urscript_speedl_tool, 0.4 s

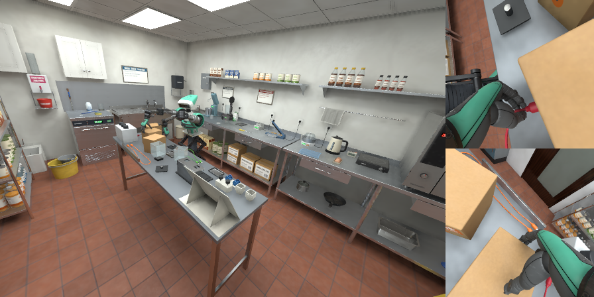R -865 640 1917, 18 95 25, -54 31 -78, 90, tips 15 -6 124, 24 99 125, 6 99 125, -10 40 66, -21 39 60. L -742 763 2084, -55 81 22, -75 -59 30, 0, tips 15 -40 125, 23 -56 125, 7 -51 127, -10 -41 66, -21 -38 60. Base. Camera 1679, 4 38 92, 100 -9 0

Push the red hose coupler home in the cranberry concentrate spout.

speedl(in_tool([0.001, -0.003, 0.001, 0.00, 0.00, 0.00]), a=5) # right
rq_move(54) # right
set_thumb([0.000, 0.000, 0.000]) # right
set_index([0.000, 0.000, 0.000]) # right
set_middle([0.000, 0.000, 0.000]) # right
set_ring([0.000, 0.000, 0.000]) # right
set_little([0.000, 0.000, 0.000]) # right
speedl(in_tool([0.006, 0.006, 0.000, 0.00, 0.00, 0.00]), a=5) # left
rq_move(255) # left
set_thumb([0.002, -0.033, -0.012]) # left
set_index([-0.002, 0.017, -0.005]) # left
set_middle([-0.003, 0.015, -0.010]) # left
set_ring([0.000, 0.000, -0.002]) # left
set_little([-0.001, -0.002, -0.003]) # left
set_base([0.000, 0.000, 0.000])
